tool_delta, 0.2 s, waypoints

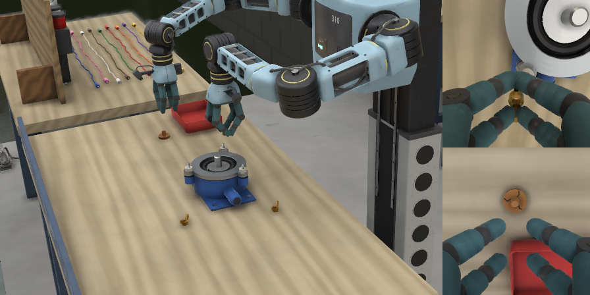R -212 807 2033, 0 100 0, -33 0 94, 17, tips 19 -17 131, 19 17 131, -19 17 131, -19 -17 131. L -37 776 1765, 0 100 1, -91 1 -42, 0, tips 19 3 129, 19 -6 130, -19 -7 130, -19 6 130. Base. Camera 907, -3 42 90, 100 6 0

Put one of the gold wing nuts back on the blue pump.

R500501500500500500501t500500500i500500500m500500500r500499500 L510512511500501478500t500473480i500539465m500539467r500462467
